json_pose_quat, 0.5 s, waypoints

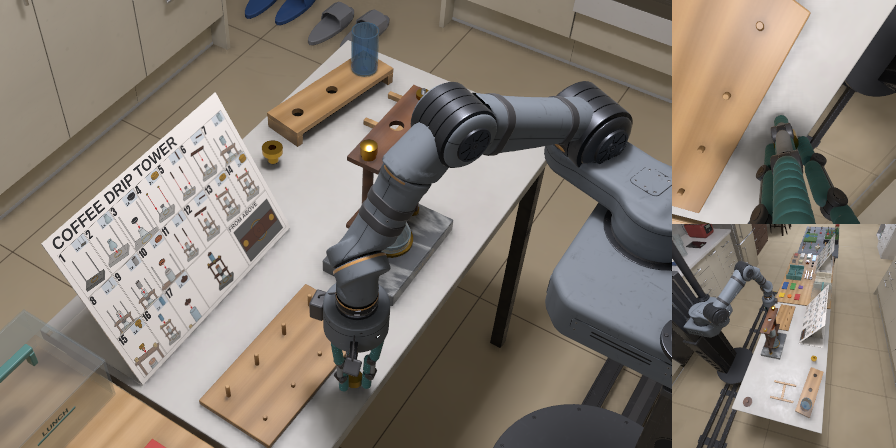R 382 329 31, 0 0 -100, -31 -95 0, 27. Base. Camera -72 1065 1369, 37 -56 -74, -83 -55 0
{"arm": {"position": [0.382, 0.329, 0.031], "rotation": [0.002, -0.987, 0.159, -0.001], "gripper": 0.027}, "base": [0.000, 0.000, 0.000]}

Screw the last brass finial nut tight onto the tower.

{"arm": {"position": [0.389, 0.254, 0.134], "rotation": [0.001, -0.991, -0.136, -0.001], "gripper": 0.021}}
